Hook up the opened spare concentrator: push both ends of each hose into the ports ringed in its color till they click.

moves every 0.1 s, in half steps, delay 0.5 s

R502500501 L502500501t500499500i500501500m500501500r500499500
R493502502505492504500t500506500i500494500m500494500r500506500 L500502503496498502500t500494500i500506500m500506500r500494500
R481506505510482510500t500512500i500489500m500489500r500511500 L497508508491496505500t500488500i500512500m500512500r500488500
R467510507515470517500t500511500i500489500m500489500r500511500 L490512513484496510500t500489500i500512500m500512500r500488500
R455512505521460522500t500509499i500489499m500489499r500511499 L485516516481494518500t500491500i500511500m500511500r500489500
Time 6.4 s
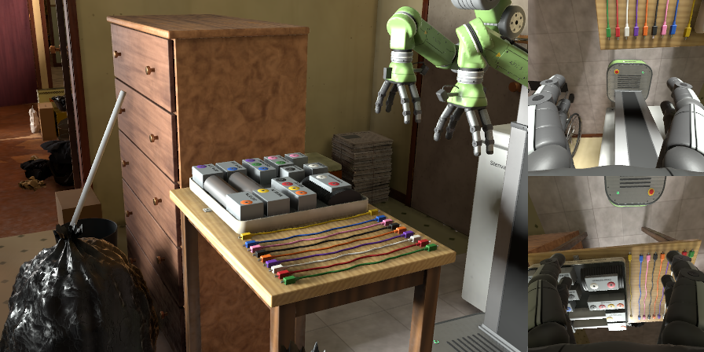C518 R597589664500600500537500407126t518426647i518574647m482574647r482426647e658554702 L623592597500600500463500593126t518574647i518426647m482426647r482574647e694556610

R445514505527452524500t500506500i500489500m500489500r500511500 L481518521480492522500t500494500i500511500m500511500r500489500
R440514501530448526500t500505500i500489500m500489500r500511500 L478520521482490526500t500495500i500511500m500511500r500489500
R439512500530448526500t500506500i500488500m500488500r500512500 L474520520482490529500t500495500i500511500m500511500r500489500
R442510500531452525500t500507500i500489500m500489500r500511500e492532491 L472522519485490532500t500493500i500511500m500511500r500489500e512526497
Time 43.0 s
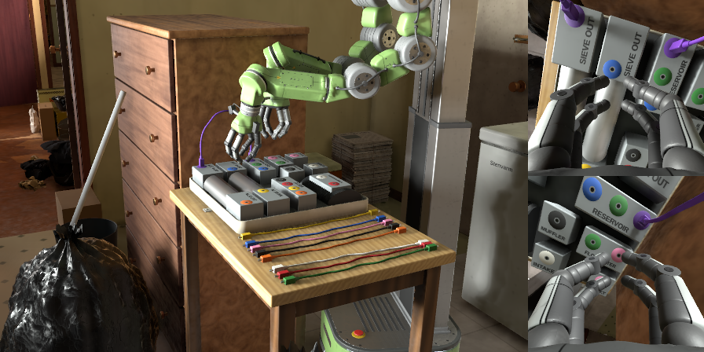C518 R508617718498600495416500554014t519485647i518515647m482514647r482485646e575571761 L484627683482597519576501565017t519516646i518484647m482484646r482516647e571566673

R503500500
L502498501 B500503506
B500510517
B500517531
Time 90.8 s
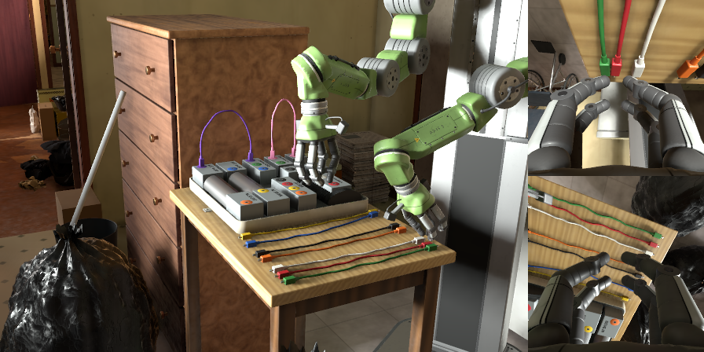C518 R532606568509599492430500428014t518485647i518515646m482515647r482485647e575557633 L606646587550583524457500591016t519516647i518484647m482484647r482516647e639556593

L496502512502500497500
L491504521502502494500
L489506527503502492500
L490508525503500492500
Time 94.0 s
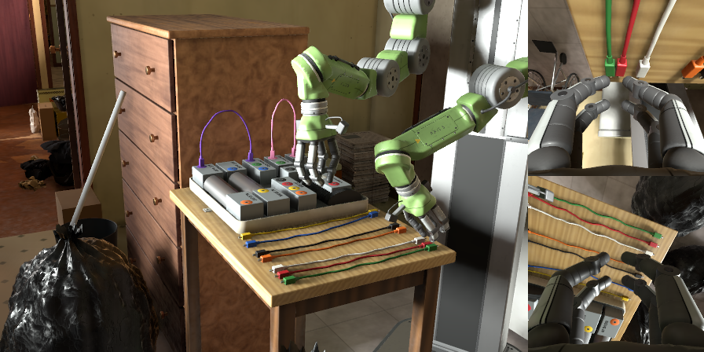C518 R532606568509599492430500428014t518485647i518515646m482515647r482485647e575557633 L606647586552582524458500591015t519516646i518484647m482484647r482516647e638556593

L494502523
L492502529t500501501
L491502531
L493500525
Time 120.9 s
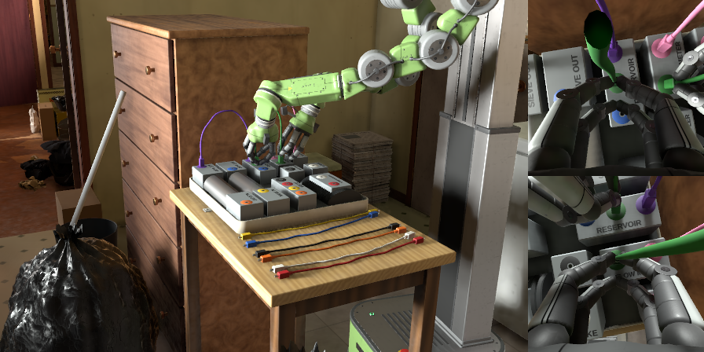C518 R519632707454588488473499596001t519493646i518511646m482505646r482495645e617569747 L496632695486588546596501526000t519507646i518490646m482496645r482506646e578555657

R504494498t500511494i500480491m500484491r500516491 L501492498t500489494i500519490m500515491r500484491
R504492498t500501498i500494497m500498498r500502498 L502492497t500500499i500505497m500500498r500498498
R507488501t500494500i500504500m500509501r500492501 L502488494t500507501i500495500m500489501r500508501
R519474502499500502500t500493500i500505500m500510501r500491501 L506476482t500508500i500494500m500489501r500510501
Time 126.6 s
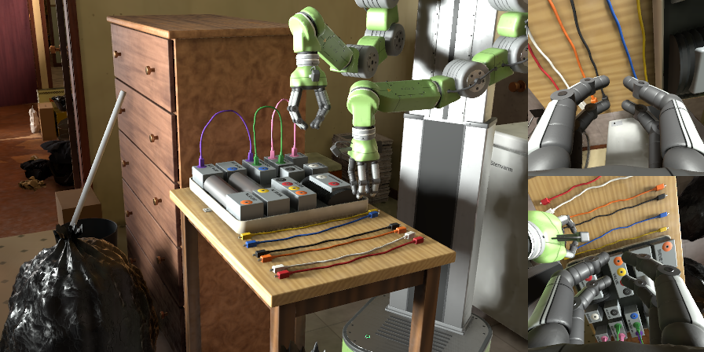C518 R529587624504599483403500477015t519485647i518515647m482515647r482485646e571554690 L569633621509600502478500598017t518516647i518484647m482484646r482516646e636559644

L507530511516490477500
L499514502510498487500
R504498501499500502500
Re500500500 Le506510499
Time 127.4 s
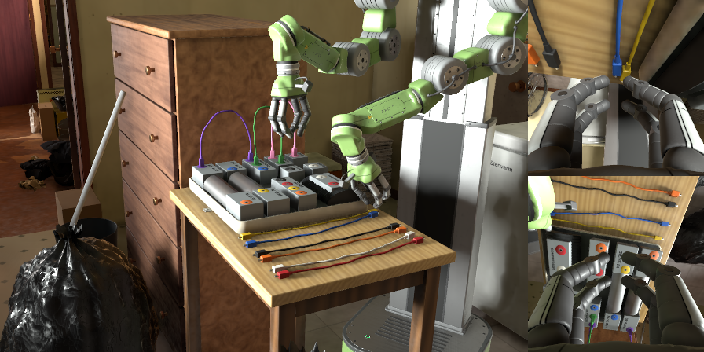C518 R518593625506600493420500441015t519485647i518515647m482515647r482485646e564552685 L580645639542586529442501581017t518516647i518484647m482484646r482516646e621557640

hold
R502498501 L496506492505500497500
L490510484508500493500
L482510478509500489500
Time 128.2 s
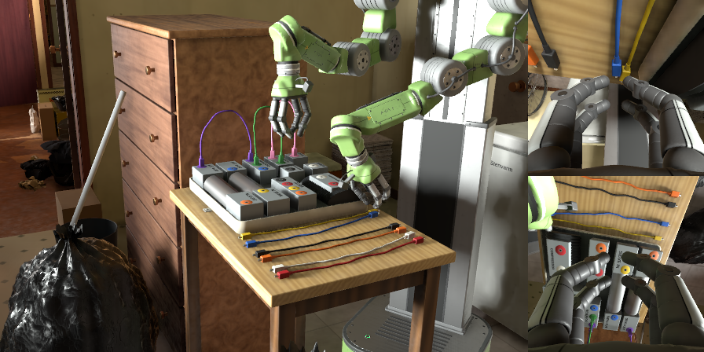C518 R518593625506600492420500441015t519485647i518515647m482515647r482485646e564552685 L580645638542586530442500581017t518516647i518484647m482484646r482516646e620558640

L509516502
L510508497
L509502492
L510500487
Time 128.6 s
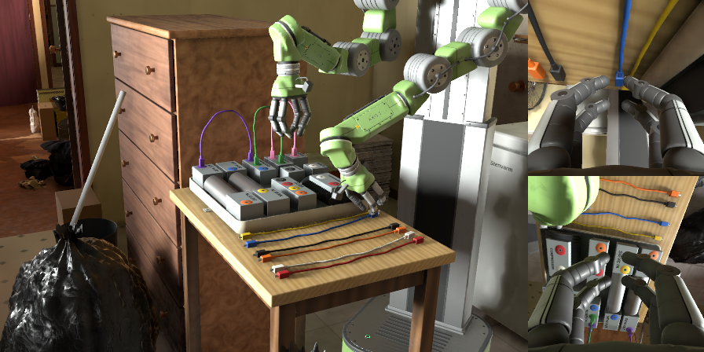C518 R518593625506600492420500441015t519485647i518515647m482515647r482485646e564552685 L576648634548581535442499581017t518516647i518484647m482484646r482516646e607555633

L510498487e512510497
L508492493e519518502
L506482499e527526508
L513474510499504502500e544540522
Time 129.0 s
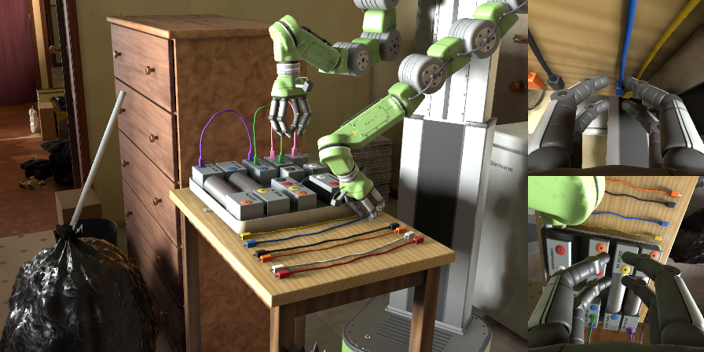C518 R518593625506600492420500441015t519485647i518515647m482515647r482485646e564552685 L576652634548580535442499581017t518516647i518484647m482484646r482516646e604555632

L522474520496510505500
L532478528495514506500
L532482528495514506500
L521488519
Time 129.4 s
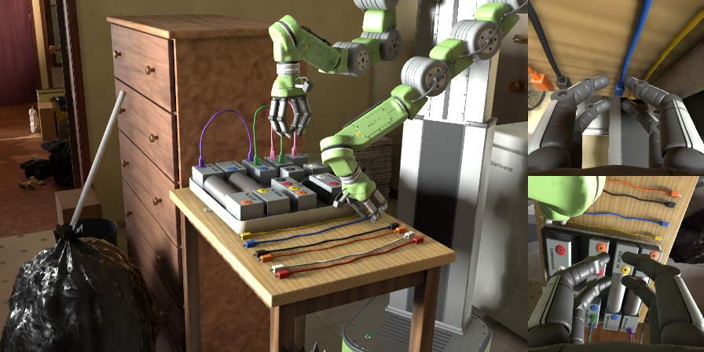C518 R518593625506600492420500441015t519485647i518515647m482515647r482485646e564552685 L577652631548580535442499581017t518516647i518484647m482484646r482516646e607557632

L509496507499504502500
hold
Le484470495
hold
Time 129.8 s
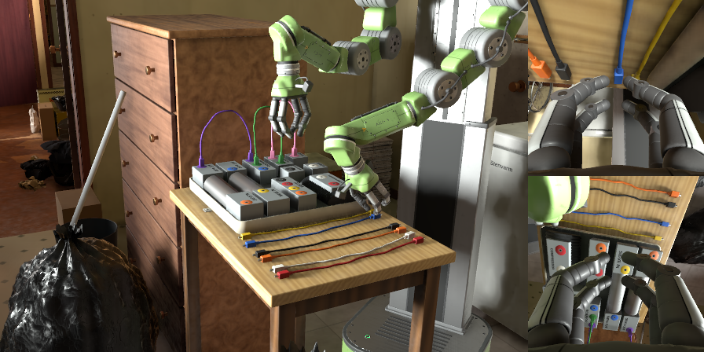C518 R518593625506600492420500441015t519485647i518515647m482515647r482485646e564551685 L580647634548583530447500585017t518516647i518484647m482484646r482516646e618566638

hold
L500508500504496495500
L500518497507494491500
L498524496506496492500
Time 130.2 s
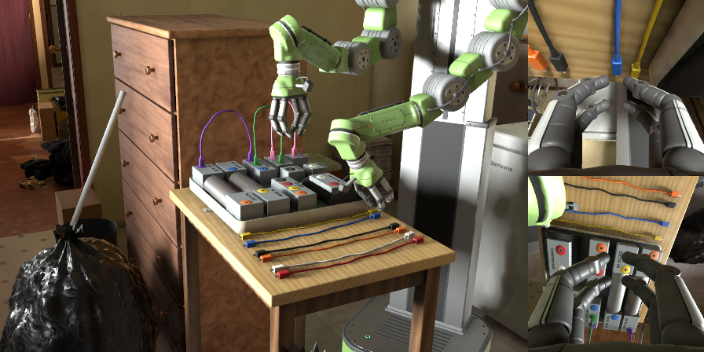C518 R518593625506600492420500441015t519485647i518515647m482515647r482485646e564551685 L583646636547584527450500587017t518516647i518484647m482484646r482516646e623568641

L500526497504498495500
L501522498
L503514500
hold
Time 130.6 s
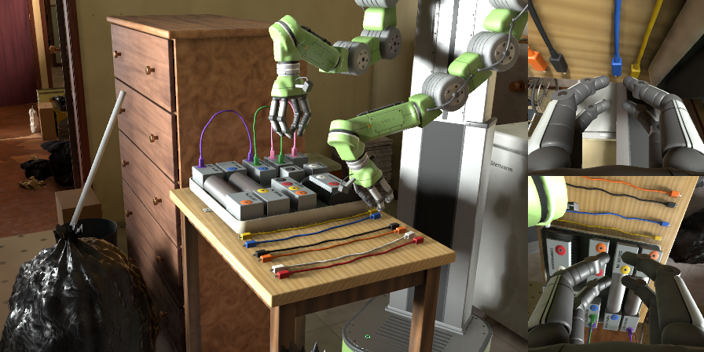C518 R518593625506600492420500441015t519485647i518515647m482515647r482485646e564551685 L583647636548583528450500586017t518516647i518484647m482484646r482516646e622568640

L503500502499500502500
hold
hold
Lt500497500i500503500m500502500r500498500
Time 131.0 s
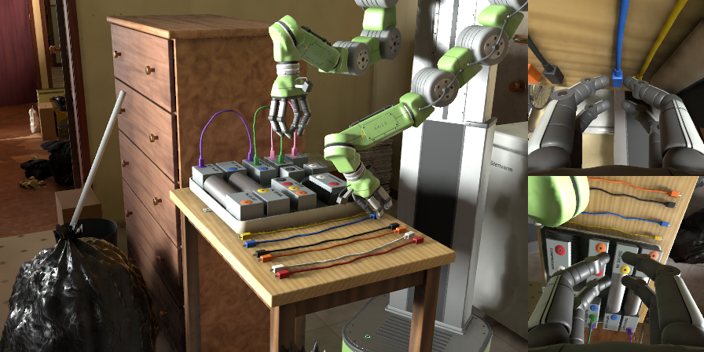C518 R518593625506600492420500441015t519485647i518515647m482515647r482485646e564551685 L582652636552579532448499585017t518516647i518484647m482484646r482516646e614564637

R501500498 L503500502t500495500i500505500m500504500r500496500
L505500504t500495500m500504500r500496500
R501500498 L508500503t500496500i500506500m500505500r500496500
R503502500 Lt500497499i500506498m500504499r500496499
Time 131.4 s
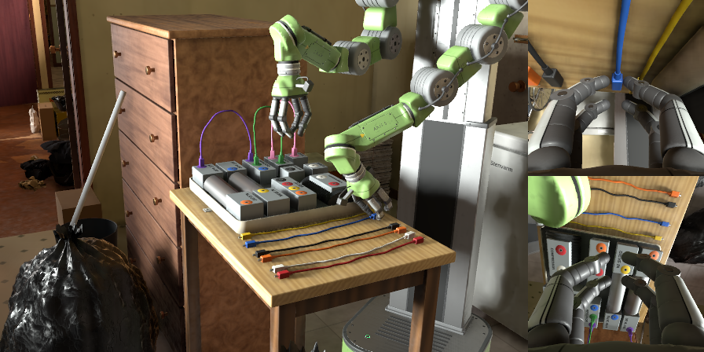C518 R518592625506600492420500441015t519485647i518515647m482515647r482485646e564551685 L582652636551580532448500585016t518516647i518484647m482484646r482516646e614564637

R501504498500498500500 L508498503t500490495i500515493m500512494r500488494
R498512493502488501500 L505486504497500508500t500484491i500523488m500520489r500480489
R492522484505474504500 L503468502490502515500t500487493i500519491m500514493r500486493
R488540470506458505500 L506448502486502524500t500488495i500517492m500510496r500490496
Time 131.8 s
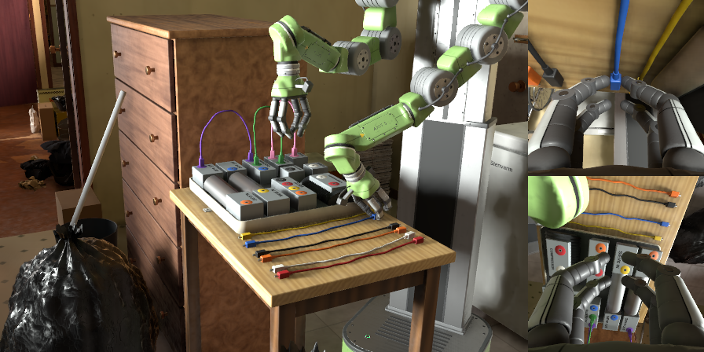C518 R518593625506600492420500441015t519485647i518515647m482515647r482485646e564551685 L582652636551580531448500585012t518513647i518485647m482487646r482513646e614564637

R485554460507448508500 L510434503484502530500t500486494i500521490m500513494r500487494
R482562455505442509500 L512430504481502534500t500484492i500524488m500516492r500484492
R480562454504440511500 L512432504480502532500t500483492i500525488m500517491r500483491
R479564455503440512500 L509436505481502531500
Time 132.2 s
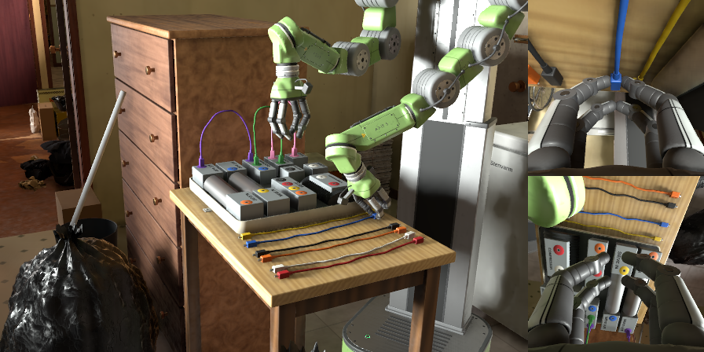C518 R517594624506600493422500438015t519485647i518515647m482515647r482485646e563552684 L582652636550581531448500585009t518512646i518487646m482495643r482506643e617566638

R482564455502440514500 L509440505484502530500i500525487
R482564455499440514500 L509444505484502530500
R482562455499440514500 L508448503483502528500
R483564456497440513500 L508452503485502526500
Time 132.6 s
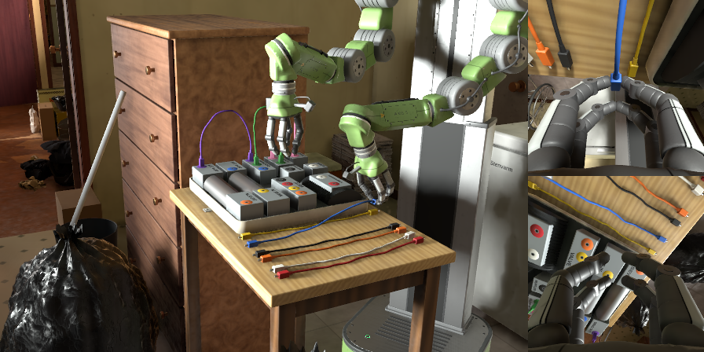C518 R514605617503600500447501415015t519485647i518515647m482515647r482485646e559556676 L583640636532593520449499586008t518512646i518487646m482495643r482506643e636572645

R486564456497440513500 L506456505487502523500
R486568456494442513500 L506462502488502521500
R488570457494444513500 L503468502491502518500
R492570471495458509500 L504480501493500512500t500488494i500517492m500509495r500490495
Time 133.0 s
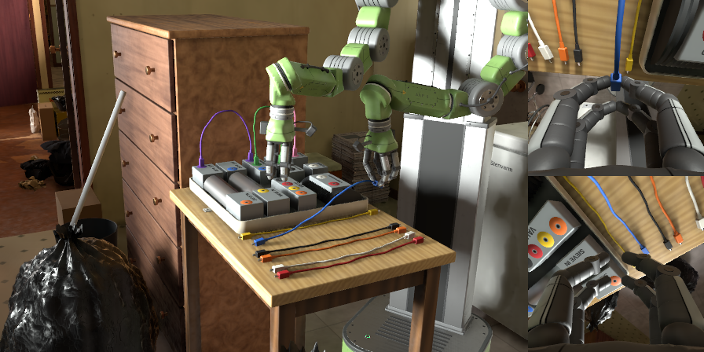C518 R509618607495600502486501401015t519485647i518515647m482515647r482485646e557560669 L584628636510599507450499587008t518511646i518487646m482495643r482506643e652574650

R498560486495476506500 L503490502t500493497i500511496m500503499r500497499
R500536497e500508500 L503496502499500502500e513454503
R502514501 Lm500504498
Lt500491496i500513494m500506497r500495497
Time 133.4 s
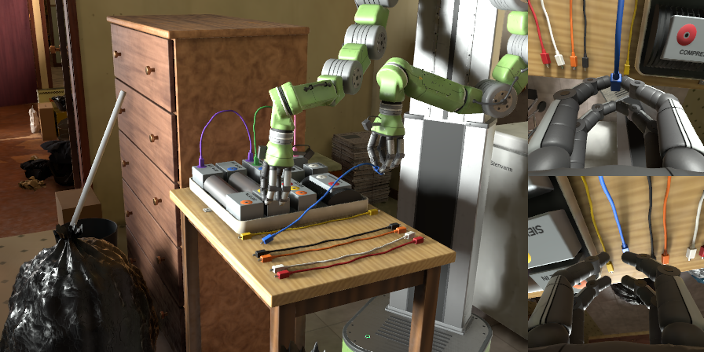C518 R506632598487599497527501404015t519485647i518515647m482515647r482485646e556562664 L584619637493600497452499588008t518511646i518487646m482495643r482506643e662575653

Lt500492497i500511495m500504498r500496498
hold
hold
R502510501499498502500e502518501 Le496512499
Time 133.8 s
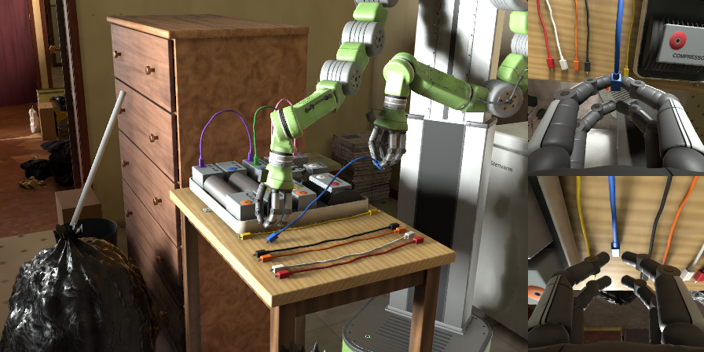C518 R504644594485599492546500411015t519485647i518515647m482515647r482485646e555563662 L584617637488599494452500588009t518512646i518487647m482494644r482507644e666573654

R502520501499498504500
R506528505
R509522502498500503500
R511522506 L502500501
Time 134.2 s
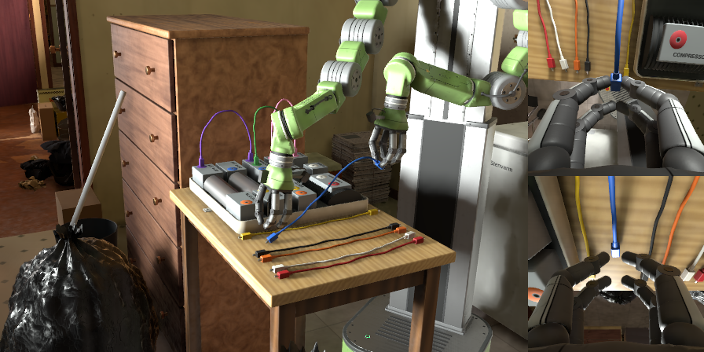C518 R504644593484598492546500411015t519485647i518515647m482515647r482485646e555563662 L584616637488599494452500588009t518512646i518487646m482494644r482507644e667570654

R509514505
R505506504
hold
hold
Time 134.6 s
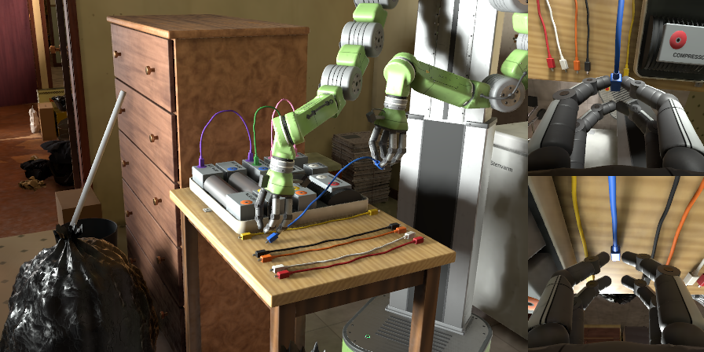C518 R504647593482598491547500412015t519485647i518515647m482515647r482485646e556566662 L584616637488599494452500588009t518512646i518487646m482494644r482507644e666571654

hold
hold
hold
hold
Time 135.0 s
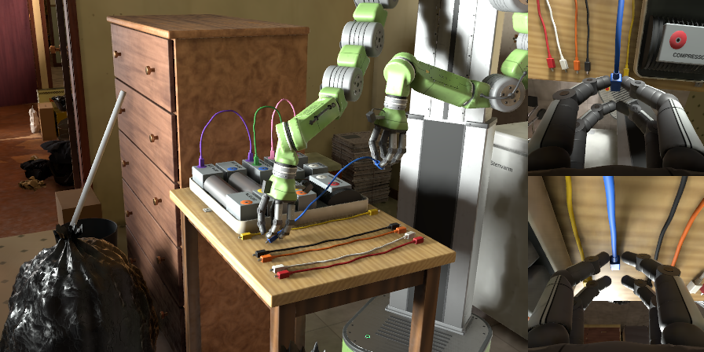C518 R506651594482598490547500412015t519485647i518515647m482515647r482485646e556566663 L584616637488599494452500588009t518512646i518487646m482494644r482507644e666571654

R500498503
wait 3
Rt500506500i500494500m500495500r500505500
hold
Rt500506500i500494500m500495500
Rt500501499i500499499m500495500r500505500
